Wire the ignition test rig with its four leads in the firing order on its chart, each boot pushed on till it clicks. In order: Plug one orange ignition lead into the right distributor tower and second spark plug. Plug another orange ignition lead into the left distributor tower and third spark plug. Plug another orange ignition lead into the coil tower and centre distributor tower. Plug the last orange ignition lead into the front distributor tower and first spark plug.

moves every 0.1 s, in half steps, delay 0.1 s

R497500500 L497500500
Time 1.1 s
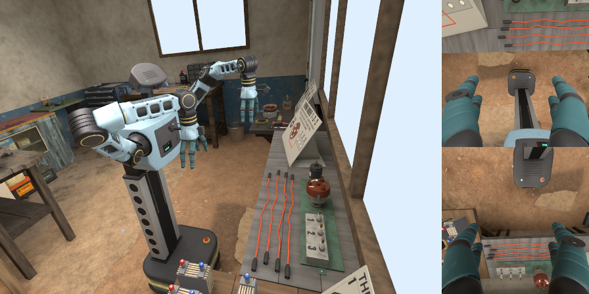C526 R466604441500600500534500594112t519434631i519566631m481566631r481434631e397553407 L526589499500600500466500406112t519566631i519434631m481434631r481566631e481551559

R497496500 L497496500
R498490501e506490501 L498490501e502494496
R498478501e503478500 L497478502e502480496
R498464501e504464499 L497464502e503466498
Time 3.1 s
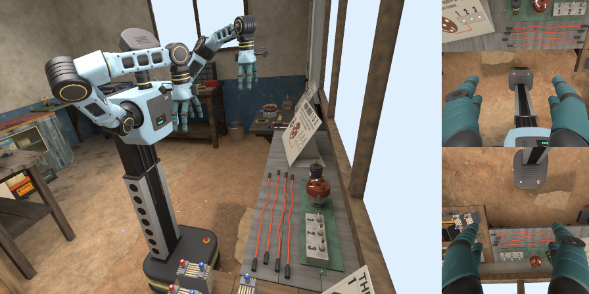C526 R466566441500600500534500594112t519434631i519566631m481566631r481434631e397516407 L526551499500600500466500406112t519566631i519434631m481434631r481566631e481514559

R497442500e506442501 L497442500e504446495
R497442500e506440501 L497442500e504446495
R497440500e506440501 L496440501e504444495
R497440500e504440502 L496440501e503444493
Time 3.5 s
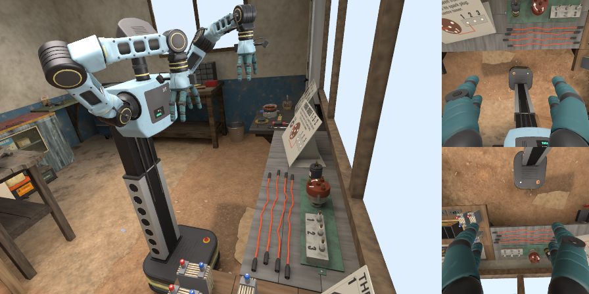C526 R466557441500600500534500594112t519434631i519566631m481566631r481434631e397507407 L527542499500600500466500406112t519566631i519434631m481434631r481566631e481505559

R497442500e506442501 L496442501e503446493
R497448500e504444499 L496448501e504448495
R497458500e506448498 L497458500e504450499
R496472501e506462498 L498472501e504464499
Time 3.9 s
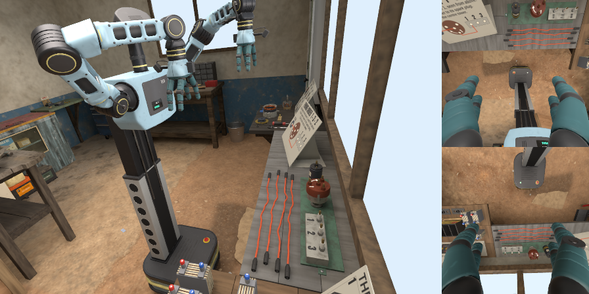C526 R466549441500600500534500594112t519434631i519566631m481566631r481434631e397498407 L526533499500600500466500406112t519566631i519434631m481434631r481566631e481496559

Le503482498
hold
L496496501
hold
R497498500
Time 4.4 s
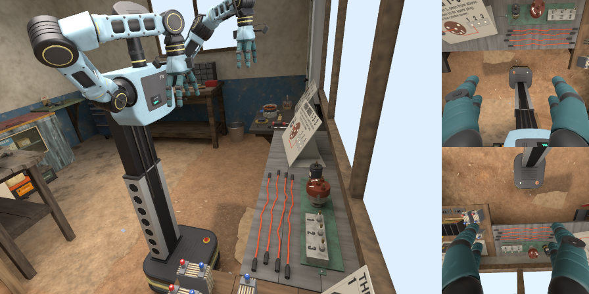C526 R466547441500600500534500594112t519434631i519566631m481566631r481434631e397496407 L527532499500600500466500406112t519566631i519434631m481434631r481566631e481493560

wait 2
B501500500
B506499500
B514498500
B524497501
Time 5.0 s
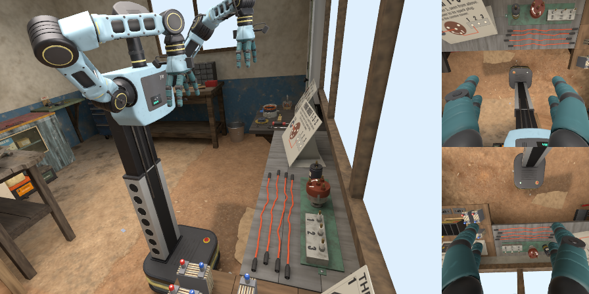C526 R466547441500600500534500594112t519434631i519566631m481566631r481434631e399496406 L527531499500600500466500406112t519566631i519434631m481434631r481566631e483493558

B532495501
B540494501
B546493501
B550493502
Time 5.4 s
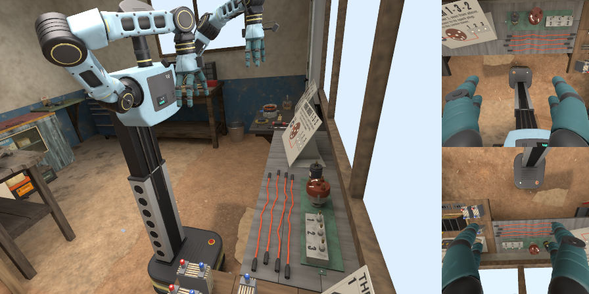C526 R479547434500600500534500594112t519434631i519566631m481566631r481434631e414496399 L540532492500600500466500406112t519566631i519434631m481434631r481566631e497494551

B553493502
B555492500
B555492500
B554492501
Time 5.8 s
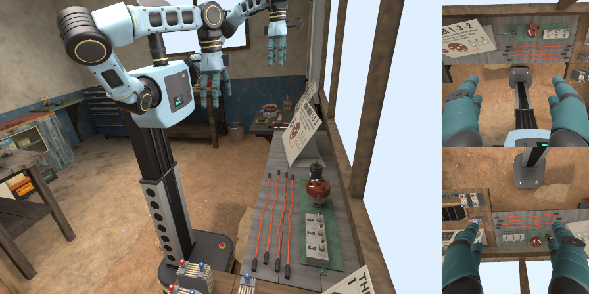C526 R499547424500600500534500594112t519434631i519566631m481566631r481434631e434496389 L559532482500600500467500406112t519566631i519434631m481434631r481566631e517494541

B551492501
B547493501
B542497501
B539502500
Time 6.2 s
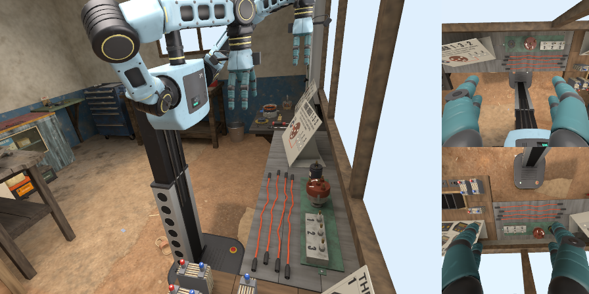C526 R516547412500600501533499594112t519434631i519566631m481566631r481434631e451495378 L576531471500600500467500406112t519566631i519434631m481434631r481566631e531494532

B535507495
B534510483
B535510467
hold
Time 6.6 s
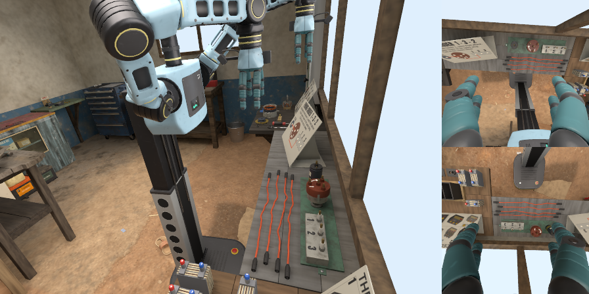C526 R523547419499600500522500598112t519434631i519566631m481566631r481434631e464493382 L576532484500600500478500402112t519566631i519434631m481434631r481566631e524495543

hold
hold
hold
hold
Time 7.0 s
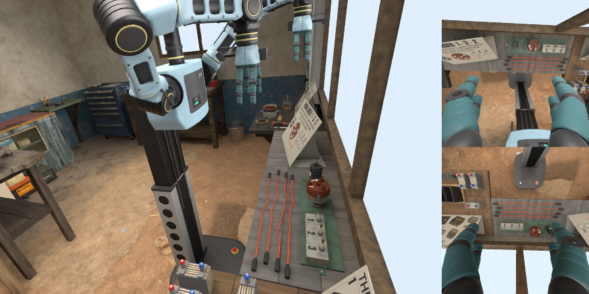C526 R513545408501600499537500593112t519434631i519566631m481566631r481434631e449495372 L575530464501600499463499407112t519566631i519434631m481434631r481566631e540495517

hold
hold
hold
R514478613
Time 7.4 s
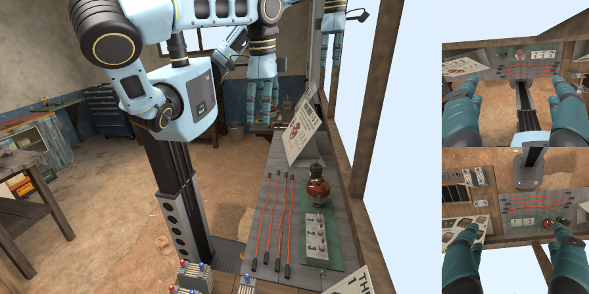C526 R525549392501599511537489592112t519434631i519566631m481566631r481434631e467491381 L587532446501600506462506408112t519566631i519434631m481434631r481566631e545494536

R517478614465494503500 L519496665
R527492593446490507500 L525512686483484517500
R539510553436488510500 L541526674481480525500
R551530506436484513500 L558526623481476525500
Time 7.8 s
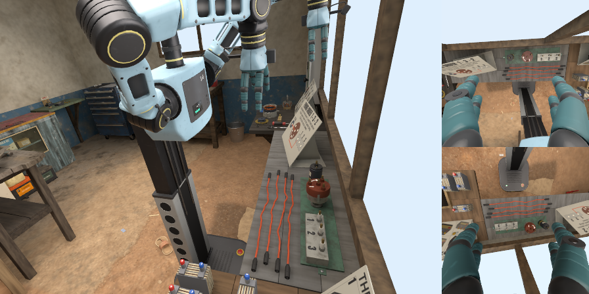C526 R520543416504599513535486593112t519434631i519566631m481566631r481434631e468490384 L580528468507600502465504407112t519566631i519434631m481434631r481566631e539494542

R544520469483496507500e418524455 L557508502493492505500 B503503502 E504502
R512502430506502501500 L523476403 E522511
L483490351 E547524
R463498416518504494500 L454482384 E565534
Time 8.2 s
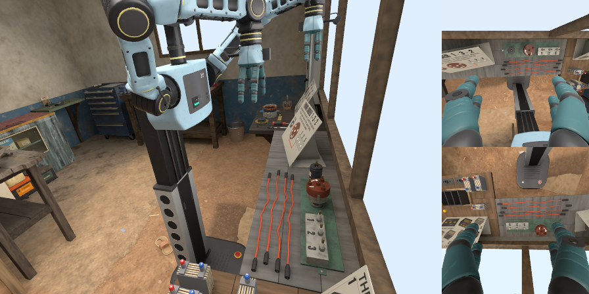C526 R523546414498600498537503593112t519434631i519566631m481566631r481434631e454492377 L587532472500600495465495406112t519566631i519434631m481434631r481566631e538496525

R463492491507502496500 L458482475503502493500 E562532
R496486554 L495494547
R526490589494502502500 L525510591494500502500
hold
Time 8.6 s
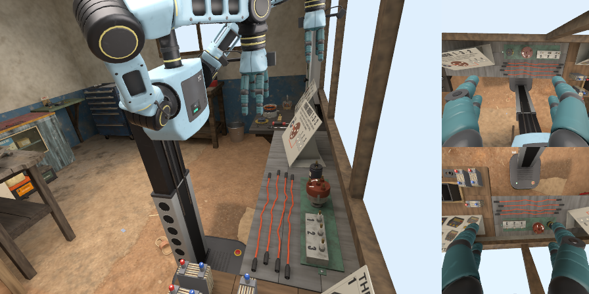C526 R521546408502600509531491595112t519434631i519566631m481566631r481434631e465489385 L580528466505600501470503405112t519566631i519434631m481434631r481566631e535494544

R529496548487498504500
L524492533
L509490487498494499500
hold
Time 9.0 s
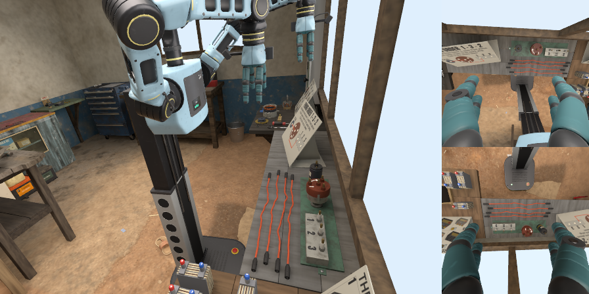C526 R523545430499600503525497597112t519434631i519566631m481566631r481434631e463490386 L580530493503600497477497403112t519566631i519434631m481434631r481566631e527495545

R501508428506502499500t500509500i500491500m500491500r500509500 L493502421508502498500t500491500i500510500m500510500r500490500
R511518426t500512500i500488500m500488500r500512500 L508510414t500488500i500512500m500512500r500488500
R514518443506502500500t500511500i500489500m500489500r500511500 L516512431506500500500t500489500i500511500m500511500r500489500
R510498524500500500500t500511499i500489499m500490499r500511499 L513498516t500489500i500511500m500511500r500489500
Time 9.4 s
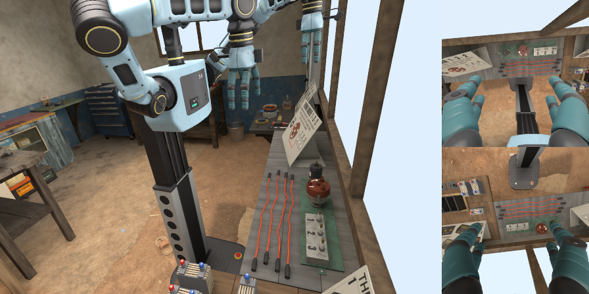C526 R519547399501600508538492592098t519443631i519557632m481557632r481443632e457493376 L582530454504600502464503407097t519557631i519443632m481443632r481557631e540496523

R504486596494500500500t500511500i500489500m500489500r500511500 L508498593491500499500t500489500i500511500m500511500r500489500
Rt500511500i500489500m500489500r500511500 Lt500489500i500511500m500511500r500489500
R504480612t500512500i500488500m500488500r500512500 Lt500489500i500511500m500511500r500489500
Rt500512500i500489500m500489500r500511500 Lt500489500i500511500m500511500r500489500
